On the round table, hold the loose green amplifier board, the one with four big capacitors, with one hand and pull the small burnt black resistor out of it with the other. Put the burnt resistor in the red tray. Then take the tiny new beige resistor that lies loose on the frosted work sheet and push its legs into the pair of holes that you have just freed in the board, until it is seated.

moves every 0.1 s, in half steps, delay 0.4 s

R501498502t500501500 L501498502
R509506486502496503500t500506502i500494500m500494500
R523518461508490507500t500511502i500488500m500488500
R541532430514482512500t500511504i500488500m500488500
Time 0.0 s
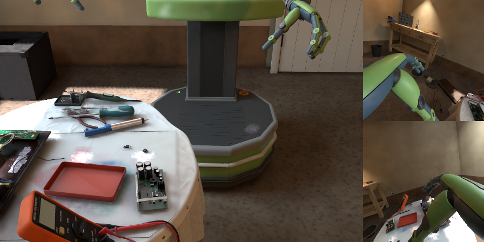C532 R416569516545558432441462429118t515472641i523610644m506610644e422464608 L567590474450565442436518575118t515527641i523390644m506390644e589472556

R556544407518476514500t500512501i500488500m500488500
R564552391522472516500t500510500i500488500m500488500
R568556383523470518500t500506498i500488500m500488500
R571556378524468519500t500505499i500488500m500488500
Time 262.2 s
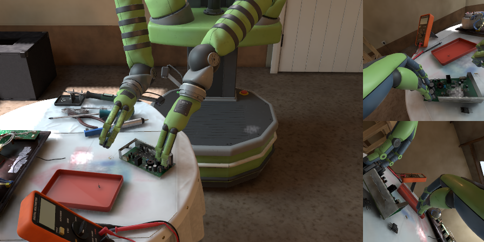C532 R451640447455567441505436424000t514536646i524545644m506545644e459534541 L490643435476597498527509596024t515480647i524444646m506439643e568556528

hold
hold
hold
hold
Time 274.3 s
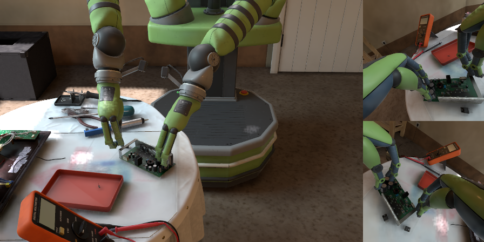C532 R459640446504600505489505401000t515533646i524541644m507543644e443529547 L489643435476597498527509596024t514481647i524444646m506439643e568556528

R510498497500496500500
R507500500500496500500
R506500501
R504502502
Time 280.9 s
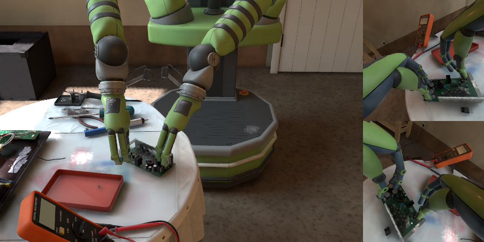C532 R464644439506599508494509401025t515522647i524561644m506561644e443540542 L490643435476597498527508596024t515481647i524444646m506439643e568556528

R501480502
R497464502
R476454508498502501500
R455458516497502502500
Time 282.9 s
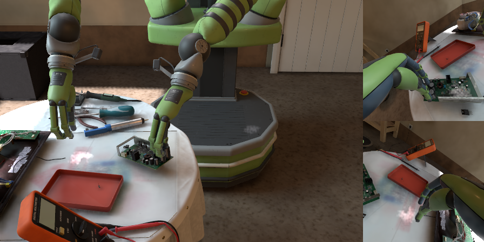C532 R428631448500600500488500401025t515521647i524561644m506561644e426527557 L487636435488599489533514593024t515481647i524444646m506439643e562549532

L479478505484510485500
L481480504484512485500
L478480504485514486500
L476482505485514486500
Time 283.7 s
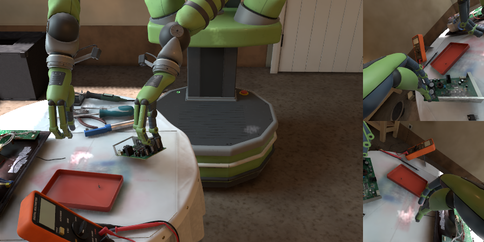C532 R428631448500600500488500401025t515521647i524561644m506561644e426527557 L481629434504596472548523585024t515481647i524444646m506439643e552544537

L475484503484516489500
L476484505484516489500
L478486507484514489500
L476486508484514489500
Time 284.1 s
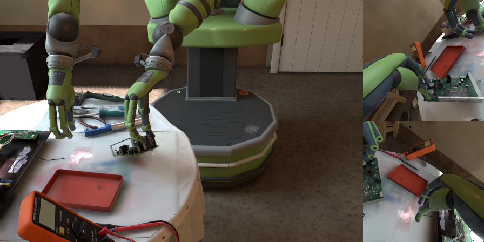C532 R428631448500600500488500401025t515521647i524561644m506561644e426527557 L476626434508592462558527577024t515481647i524444646m506439643e549544539

L476486511483512487500
L479488513482512489500
L480490517482510489500
L483490517483508490500
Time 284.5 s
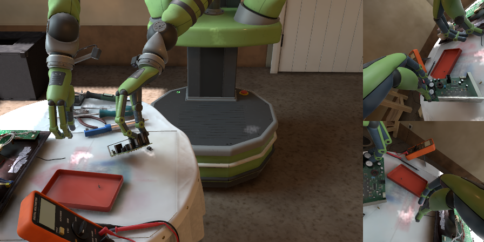C532 R428631448500600500488500401025t515521647i524561644m506561644e426527557 L472624434510588454565529570024t515481647i524444646m506439643e545543541

L485492516484506492500t505462497
L488492514485506493500
L488492514486506495500
L489492513488506494500
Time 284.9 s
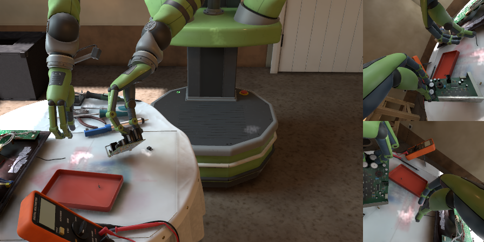C532 R428631448500600500488500401025t515521647i524561644m506561644e426527557 L469623436513583445571531563024t515481647i524444646m506439643e540542544

L492492509489504496500
L493494508492504496500
hold
hold
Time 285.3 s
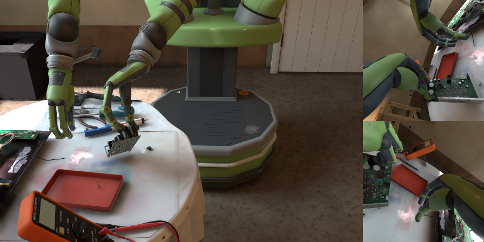C532 R428631448500600500488500401025t515521647i524561644m506561644e426527557 L466622437514577438575533558024t514481647i524445646m506439643e538541546

hold
hold
hold
hold
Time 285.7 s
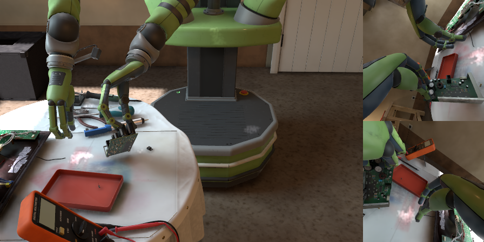C532 R428631448500600500488500401025t515521647i524561644m506561644e426527557 L465621438514575435576533555024t514481647i524445646m506439643e538541546

hold
hold
hold
hold
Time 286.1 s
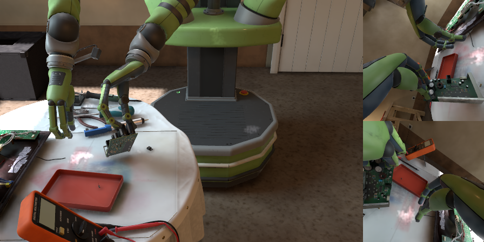C532 R428631448500600500488500401025t515521647i524561644m506561644e426527557 L465621438514575435576533555024t514481647i524445646m506439643e538541546

hold
hold
hold
hold
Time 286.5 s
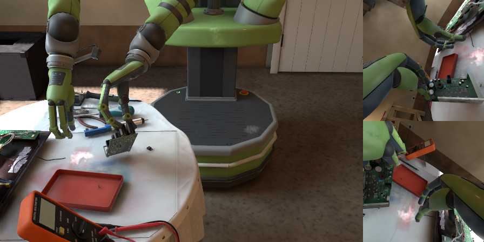C532 R428631448500600500488500401025t515521647i524561644m506561644e426527557 L465621438514575435576533555024t514481647i524445646m506439643e538541546

L502498503
Lt507462497
hold
hold
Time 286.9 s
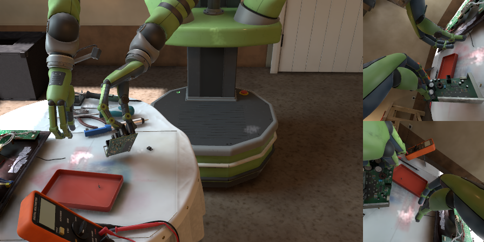C532 R428631448500600500488500401025t515521647i524561644m506561644e426527557 L465621438514575435576533555024t514481647i524445646m506439643e538541546

hold
hold
hold
hold
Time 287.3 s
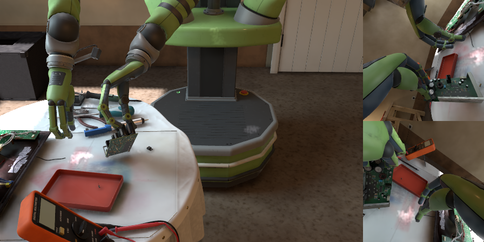C532 R428631448500600500488500401025t515521647i524561644m506561644e426527557 L465621438514575435576533555024t515481647i524445646m506439643e538541546

hold
hold
hold
hold
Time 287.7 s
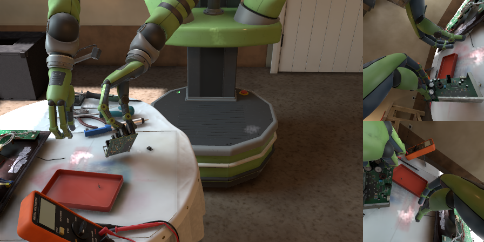C532 R428631448500600500488500401025t515521647i524561644m506561644e426527557 L465621438514575435576533555024t515481647i524445646m506439643e538541546

L506498498504498502500
L509498496508496504500
L516500491512494506500
L519502489514494509500
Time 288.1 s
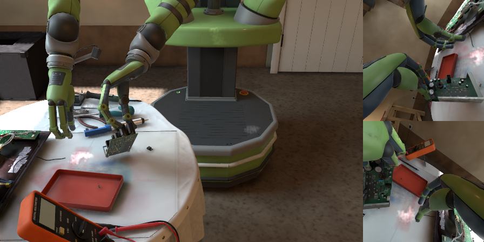C532 R428631448500600500488500401025t515521647i524561644m506561644e426527557 L465621438514575435576533555024t515481647i524445646m506439643e538541546

L522504486518492511500
L525504484521490512500
L527504485522490513500
L528504487521488515500
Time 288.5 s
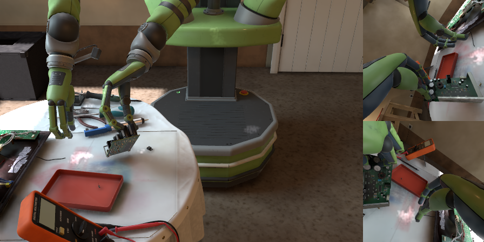C532 R428631448500600500488500401025t515521647i524561644m506561644e426527557 L467622437514579440574532559024t515481647i524445646m506439643e539541545

L531508492521486515500
L531508495518484514500
L533510498518482514500
L533510501518482514500
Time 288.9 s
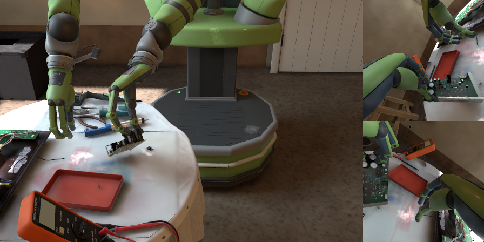C532 R428631448500600500488500401025t515521647i524561644m506561644e426527557 L471624434511587451568530567024t515481647i524445646m506439643e542543543

L534510499518482514500
L533510501518482514500
L533510501518482514500
L534512502518482514500
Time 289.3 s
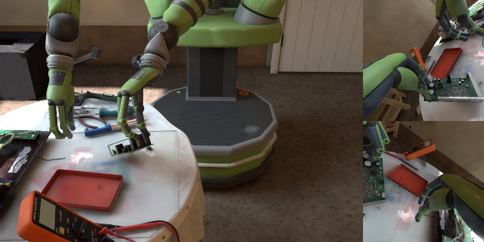C532 R428631448500600500488500401025t515521647i524561644m506561644e426527557 L476626434508592462558527577024t515481647i524445646m506439643e547544540

L531514502516484515500
L530518500517484517500
L526520501519486519500
L526522498519488519500
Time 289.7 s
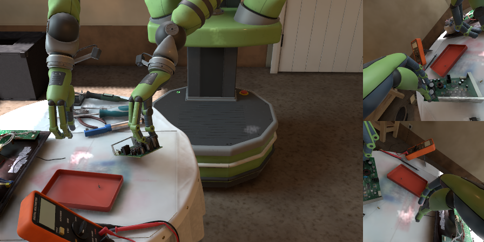C532 R428631448500600500488500401025t515521647i524561644m506561644e426527557 L481629434503596473546522586024t515481647i524445646m506439643e552544537

L523522501517490520500
L522522499515492521500
L520520500514492519500
L518520501515492517500
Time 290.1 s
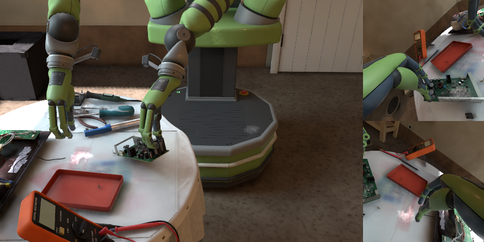C532 R428631448500600500488500401025t515521647i524561644m506561644e426527557 L485633434496598482538518591024t515481647i524445646m506439643e557546534

L516516501513494515500
L514514499511494514500
L513514501509494513500
L513516501508496511500
